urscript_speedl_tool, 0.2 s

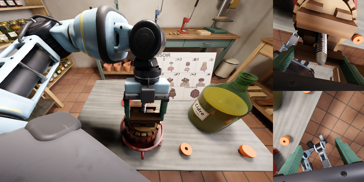R 358 258 -17, 0 100 0, 64 0 -77, 71. L 26 262 149, 0 94 -34, 100 0 0, 95. Base. Head 30 45. Camera 483, 0 71 71, 100 0 0

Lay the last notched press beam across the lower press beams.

speedl(in_tool([0.000, 0.000, 0.000, 0.00, 0.00, 0.00]), a=5) # right
rq_move(91) # right
speedl(in_tool([0.026, -0.005, -0.002, -0.01, 0.00, -0.04]), a=5) # left
rq_move(58) # left
set_base([0.000, 0.000, 0.00])
set_head([0.00, 0.00])
